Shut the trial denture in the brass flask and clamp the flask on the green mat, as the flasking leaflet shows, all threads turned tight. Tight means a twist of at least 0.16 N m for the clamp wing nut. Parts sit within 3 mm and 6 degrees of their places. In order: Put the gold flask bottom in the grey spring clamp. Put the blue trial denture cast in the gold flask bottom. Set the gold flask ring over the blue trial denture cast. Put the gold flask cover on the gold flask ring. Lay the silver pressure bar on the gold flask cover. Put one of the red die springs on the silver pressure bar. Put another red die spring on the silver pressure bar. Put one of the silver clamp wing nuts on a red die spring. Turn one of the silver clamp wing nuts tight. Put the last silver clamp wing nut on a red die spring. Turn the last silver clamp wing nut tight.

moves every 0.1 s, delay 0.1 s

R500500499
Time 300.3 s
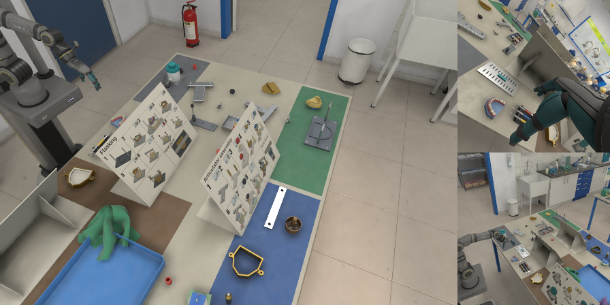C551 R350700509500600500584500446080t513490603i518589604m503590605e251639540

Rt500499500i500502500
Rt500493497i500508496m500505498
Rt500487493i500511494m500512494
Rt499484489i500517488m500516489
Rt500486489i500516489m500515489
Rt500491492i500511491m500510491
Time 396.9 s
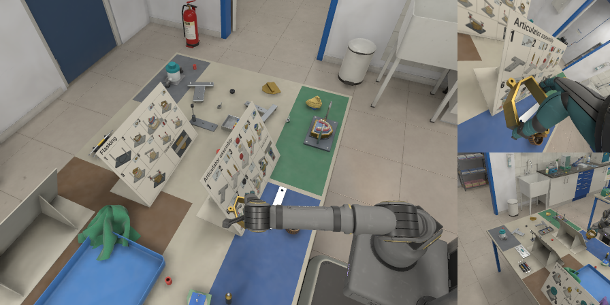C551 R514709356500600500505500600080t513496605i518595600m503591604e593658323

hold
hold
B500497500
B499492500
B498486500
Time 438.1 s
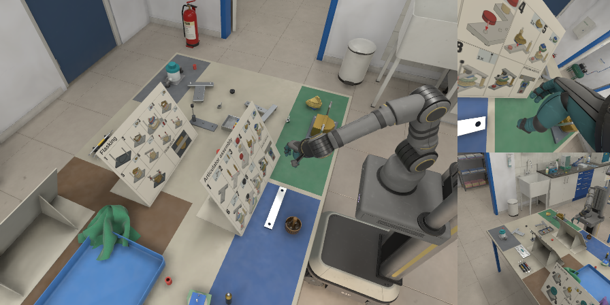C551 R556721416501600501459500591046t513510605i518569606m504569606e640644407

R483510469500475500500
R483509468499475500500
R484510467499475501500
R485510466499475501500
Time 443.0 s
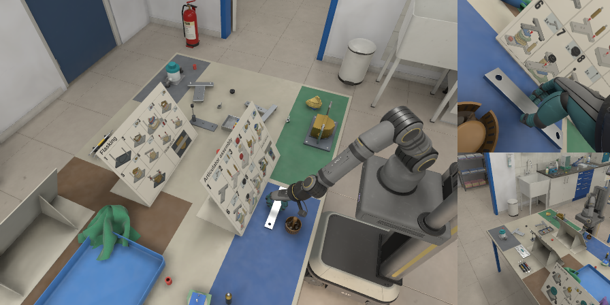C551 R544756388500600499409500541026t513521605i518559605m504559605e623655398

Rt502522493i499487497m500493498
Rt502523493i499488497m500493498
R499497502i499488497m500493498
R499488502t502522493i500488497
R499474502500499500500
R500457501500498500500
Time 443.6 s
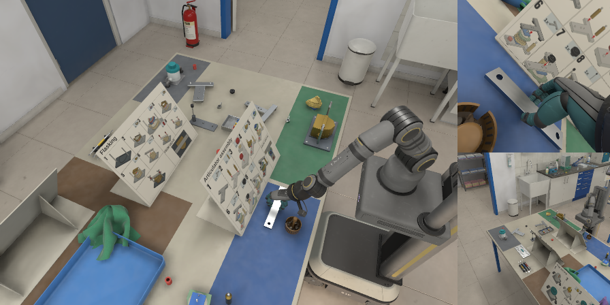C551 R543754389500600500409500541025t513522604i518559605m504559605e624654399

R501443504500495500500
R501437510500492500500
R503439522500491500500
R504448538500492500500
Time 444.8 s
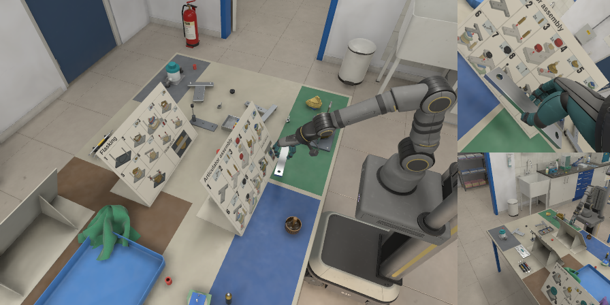C551 R553721429500600499405500532025t513522604i518559605m504560605e649641415

R531484562501501500500
R534484560501501500500
R538484558501502500500
R541484556
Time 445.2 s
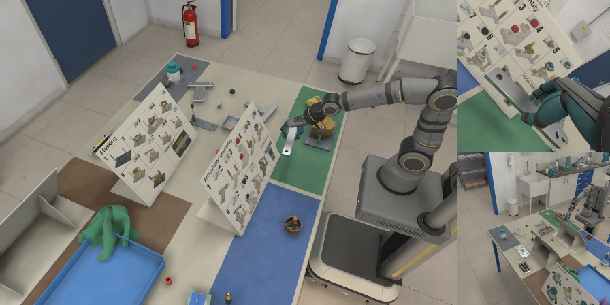C551 R563716449499600499406500534025t513522604i518559605m504560605e656640415

R543484554
R546485552500501500500
R549488550500502500500
R552492547
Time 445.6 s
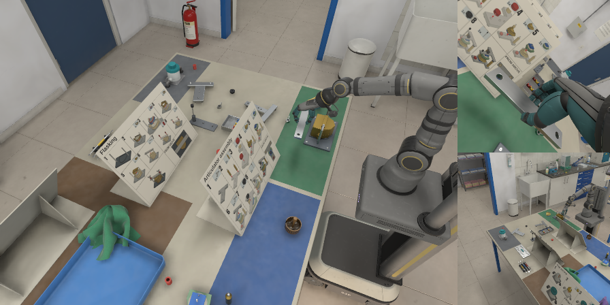C551 R577712466499600500406499535025t513522604i518559605m504560605e661639414

R554498545500503499500
R555504542500503499500
R553509538500504499500
R550511532
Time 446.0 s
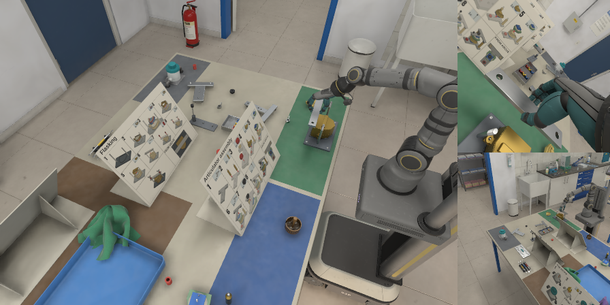C551 R595713479499600499408499538025t513522604i518559605m504560605e664639413

R542512525500503500500
R533512518
R522515512
R512517506500501499500
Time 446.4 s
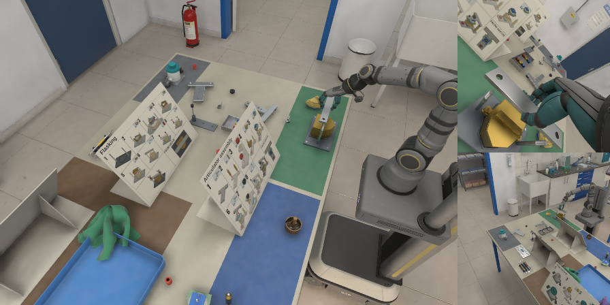C551 R607717486499600499409499540025t513522604i518559605m504560605e664639415

R504516503
hold
hold
hold
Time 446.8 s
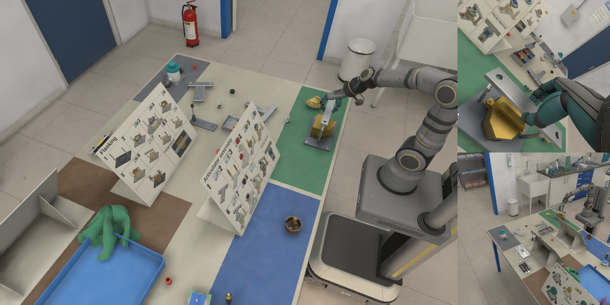C551 R608721487500600499409500541025t513522604i518559605m504560605e663639416

R500499500
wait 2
R499498500501500500500
R499498499503500501500
hold
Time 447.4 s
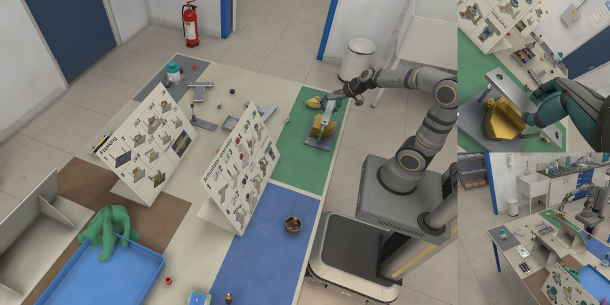C551 R608722487500600500409499541025t513522604i518559605m504560605e663639416

R499499498503499501500
R499501499
R499502499
R500504500
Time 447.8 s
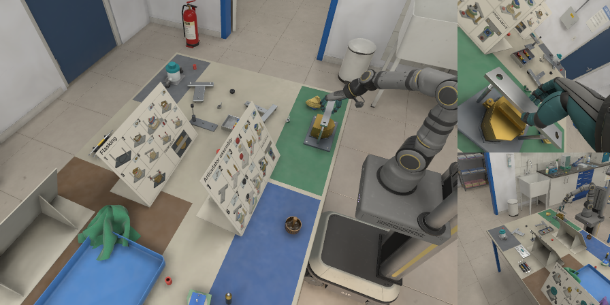C551 R607722486499600503408498540025t513522604i518559605m504560605e664639415

R500505500
R500505501
R500505501
hold
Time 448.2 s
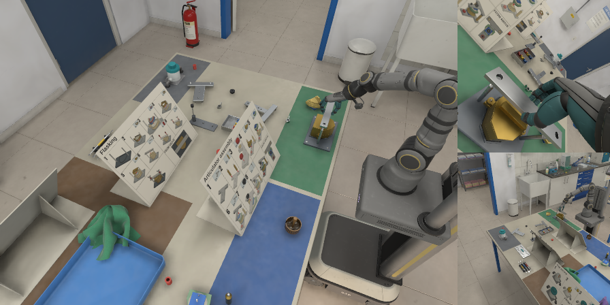C551 R607724486499600503408498540025t513522604i518559605m504560605e663639416

hold
hold
R500499500
hold
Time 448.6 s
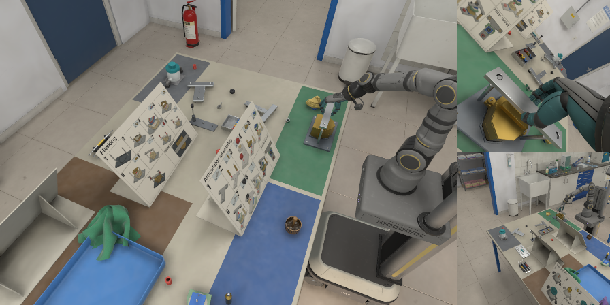C551 R608724486499600503408498540025t513522604i518559605m504560605e663639416

hold
R500503500
R500507500
R500510500
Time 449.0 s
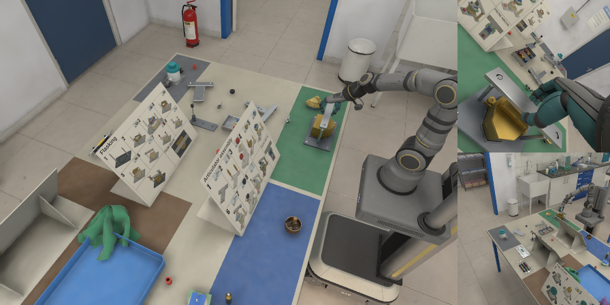C551 R608725486499600503409498540025t513522604i518559605m504560605e663639417

R500512501
R500512501
R500513501
R499513500
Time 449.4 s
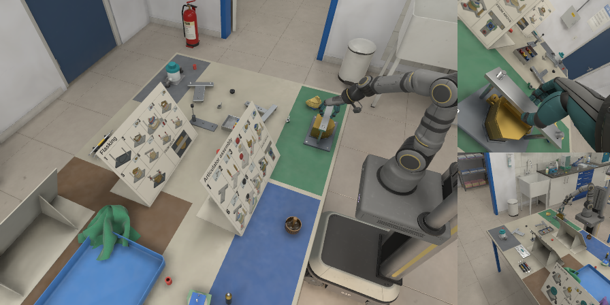C551 R608730486499600503408498540025t513522604i518559605m504560605e661640418

R500513500
R500510500t501521493i499487496m500492497
R500507500
R500504500
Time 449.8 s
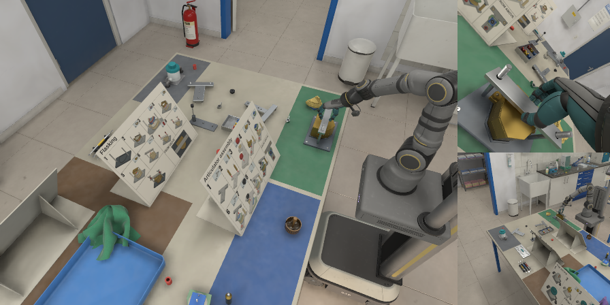C551 R608734486499600503408498540024t512522604i517559605m503559605e659640420

R499503500
hold
hold
hold
R500501500t501516496i500490498m500494498
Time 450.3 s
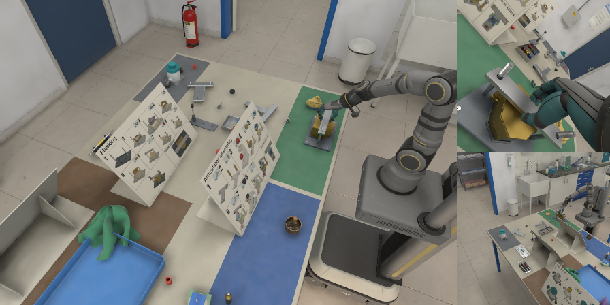C551 R608734486499600503408498540025t512522605i517559605m503559605e658640421

Rt500505499i500497500m500498500
Rt500499500i500501500m500501500
Rt500499500i500501500m500501500
Rt500498500i500501500m500502500
Rt500498500i500502500m500502500
R499500501t500493500i500506500m500505500
Rt501492500i500507500m500505500
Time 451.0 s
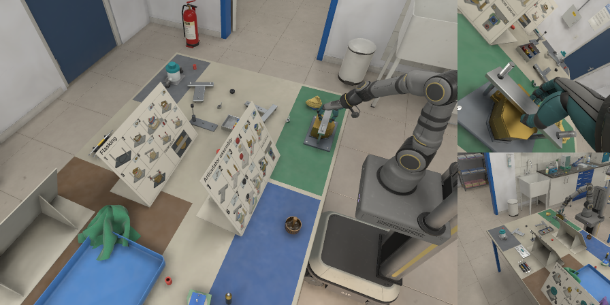C551 R608735486499600503408498540033t512518605i517563605m503563606e658640421

Rt501494500i500504500
Ri500501500
R500498500
R500489500
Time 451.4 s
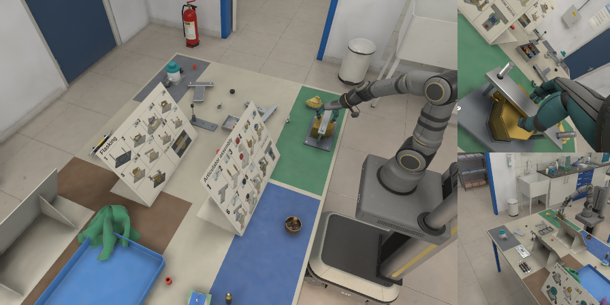C551 R607735486499600503408498540042t513512605i517567605m503567606e658640421

R499477500
R492463499500498500500
R483455497499495500500
R466459493499490500500
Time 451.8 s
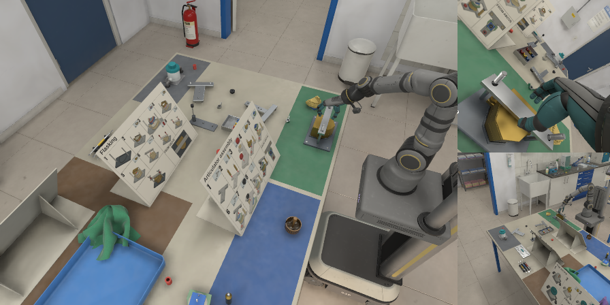C551 R606725486498600503408497538042t513512605i517567605m503567606e662639417

R451468489499485500500
R439478483499481499500
R434484479499480499500
R434487475499480500500
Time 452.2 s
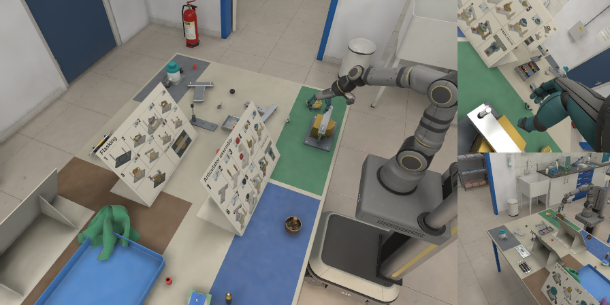C551 R589716481499600501402499521042t513512605i517567605m503567606e657640419

R435488472500480500500
R437489468500480500500
R439489465500481500500
R443489464499482500500
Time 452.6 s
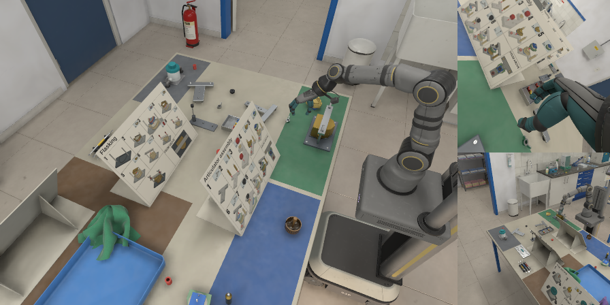C551 R568713472500600501400500499042t513512605i517567605m503567606e648642423

R449490464499484500500
R456491466499486500500
R463493470500488500500
R475495479500492500500
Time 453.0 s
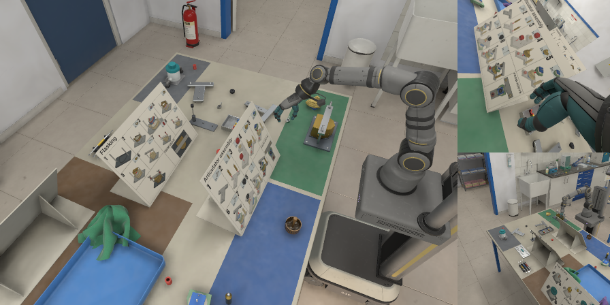C551 R553710461500600500401500483042t513512605i517567605m503567606e641644424

hold
hold
hold
hold
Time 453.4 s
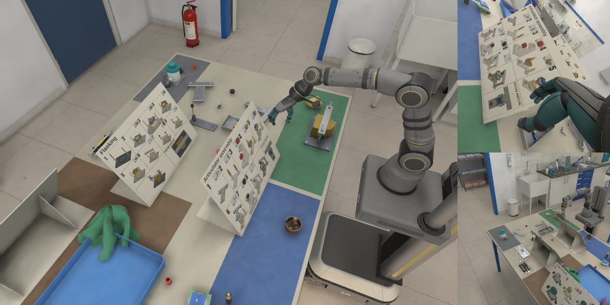C551 R550709458500600500402500479042t513512605i517567605m503567606e639645425

hold
B500502500
B500508500
B501516499
B502526499
